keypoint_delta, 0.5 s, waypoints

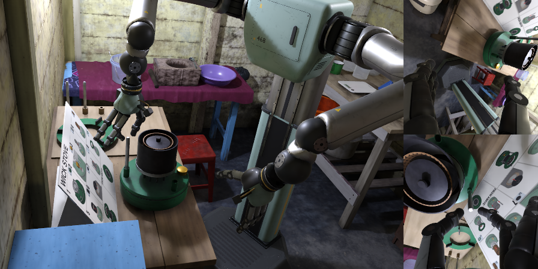R -144 616 966, -2 100 -2, -64 -3 -77, 26, tips 0 -22 145, 23 102 130, 0 21 147, -23 101 131. L 174 623 719, -36 84 42, -53 -55 64, 126, tips 0 76 145, 23 -74 146, 0 -74 147, -23 -74 146. Base. Camera 846, 7 52 85, 99 -14 0

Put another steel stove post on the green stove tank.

R454463583498500508504501493t500499500i500501499m500500499r500503498 L500500501500500499500499499t500500500i500500500m500501500r500499500 B500500500
